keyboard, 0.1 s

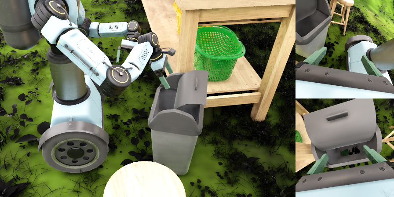R 106 798 1077, 47 88 -9, -20 0 -98, 110. L -94 859 1298, -12 55 -83, -98 -19 2, 110. Camera 1360, 1 65 76, 100 -1 0

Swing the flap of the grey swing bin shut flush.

R> d19 r9 s4 l2
